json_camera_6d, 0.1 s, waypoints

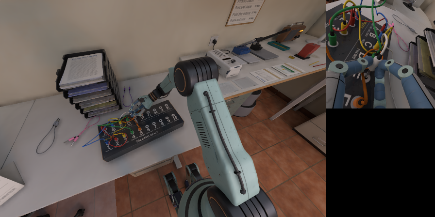R -197 24 683, -81 58 9, -43 -69 58, 7, tips 0 -23 146, 4 1 147, -6 1 147. Base. Camera 1394, 0 -62 -79
{"arm": {"position": [-0.197, 0.024, 0.683], "rotation": [-0.398, -0.429, -0.811, -0.434, -0.691, 0.579], "gripper": 0.007, "thumb": [0.000, -0.023, 0.146], "index": [0.004, 0.001, 0.147], "middle": [-0.006, 0.001, 0.147]}, "base": [0.000, 0.000, 0.000]}

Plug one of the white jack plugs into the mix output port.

{"arm": {"position": [-0.195, 0.028, 0.690], "rotation": [-0.391, -0.424, -0.817, -0.435, -0.697, 0.570], "gripper": 0.012, "thumb": [0.000, -0.012, 0.142], "index": [-0.013, -0.007, 0.135], "middle": [0.014, -0.009, 0.133]}, "base": [0.000, 0.000, 0.000]}
